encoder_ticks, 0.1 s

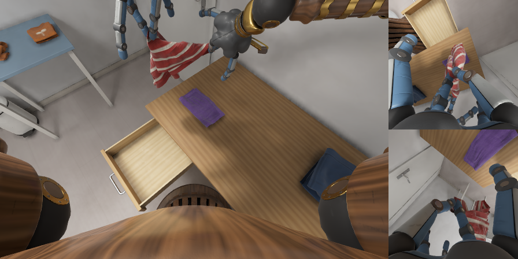R joints 53 105 -88 134 66 -59 -26, 643 -71 1187, 56 32 -76, -49 87 1, 0, tips 0 -3 178, 115 0 177, 5 8 183, -116 0 177. L joints 46 112 -76 111 115 -94 -51, 585 136 1284, 0 0 -100, 51 86 0, 0, tips 0 9 182, 115 0 177, 0 -9 184, -115 0 177. Torso joints 368. Base. Head 0 63. Camera 100 0 1592, 45 0 -89, 0 -100 0
2648,3241,1045,3576,2797,1382,1758,0,0,-3,178,115,0,177,5,8,183,-116,0,177,2566,3325,1178,3311,3360,982,1463,0,0,9,182,115,0,177,0,-9,184,-115,0,177,368,0,0,2048,2049,2765

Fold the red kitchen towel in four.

2647,3280,1080,3528,2940,1345,1691,0,0,30,149,116,0,177,0,-52,130,-116,0,177,2554,3316,1178,3300,3352,973,1482,0,0,-34,149,115,0,177,0,51,131,-116,0,177,368,0,0,2048,2051,2765
